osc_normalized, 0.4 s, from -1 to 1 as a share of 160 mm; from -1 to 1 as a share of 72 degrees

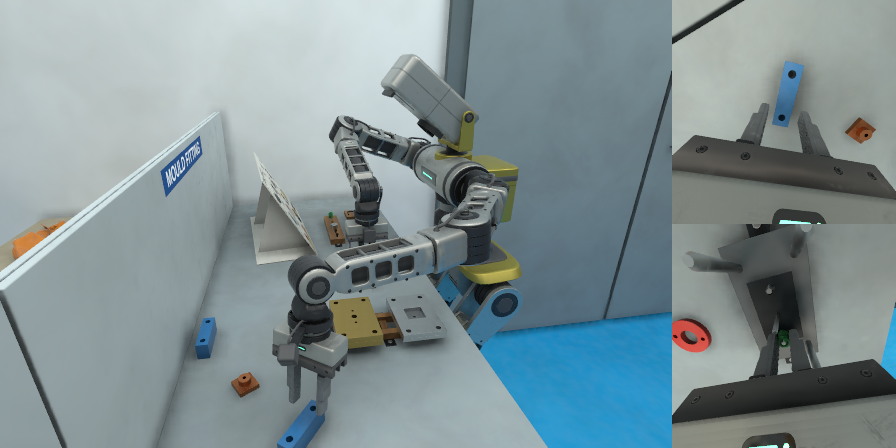R 314 90 47, 0 0 -100, -100 1 0, 16. L 516 576 67, 9 13 -99, 78 -62 -1, 42. Base. Camera 524 1054 568, -12 -92 -38, -99 14 -3

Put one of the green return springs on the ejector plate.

[0.000, 0.000, 0.000, 0.000, 0.000, 0.000, 0.44, 0.000, 0.000, 0.000, 0.000, 0.000, 0.000, 0.24, 0.000, 0.000, 0.000]
